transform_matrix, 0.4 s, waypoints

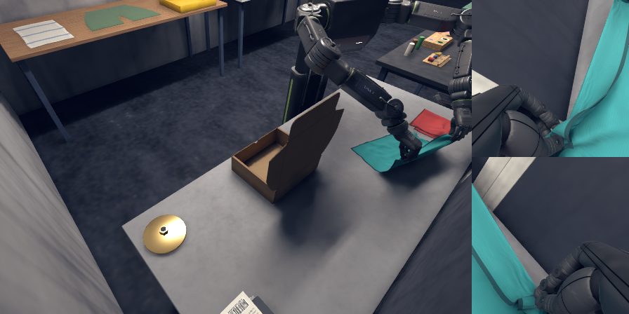R 666 -55 116, 20 3 -98, 85 50 19, 0, tips 13 32 105, 20 37 104, 7 41 107, -9 36 47, -18 35 43. L 629 215 114, 19 3 -98, -88 44 -16, 0, tips 14 -35 103, 20 -45 105, 5 -44 104, -9 -36 47, -19 -35 43. Base. Camera 1104 -864 796, -66 22 -71, 31 95 1
right matrix: -0.491 0.848 0.201 0.666 0.868 0.496 0.029 -0.055 -0.075 0.189 -0.979 0.116; gripper: 0.000; thumb: 0.013 0.032 0.105; index: 0.020 0.037 0.104; middle: 0.007 0.041 0.107; ring: -0.009 0.036 0.047; little: -0.018 0.035 0.043
left matrix: -0.424 -0.884 0.195 0.629 -0.899 0.438 0.029 0.215 -0.111 -0.163 -0.980 0.114; gripper: 0.000; thumb: 0.014 -0.035 0.103; index: 0.020 -0.045 0.105; middle: 0.005 -0.044 0.104; ring: -0.009 -0.036 0.047; little: -0.019 -0.035 0.043
base: 0.000 0.000 0.000

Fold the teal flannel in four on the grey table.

right matrix: -0.500 0.856 0.126 0.630 0.864 0.502 0.017 -0.061 -0.049 0.118 -0.992 0.084; gripper: 0.001; thumb: 0.014 0.048 0.098; index: 0.017 0.031 0.102; middle: 0.004 0.031 0.101
left matrix: -0.577 -0.815 0.053 0.593 -0.816 0.578 0.003 0.210 -0.033 -0.041 -0.999 0.083; thumb: 0.014 -0.044 0.099; index: 0.018 -0.039 0.103; middle: 0.005 -0.039 0.102; ring: -0.009 -0.036 0.046; little: -0.018 -0.035 0.043
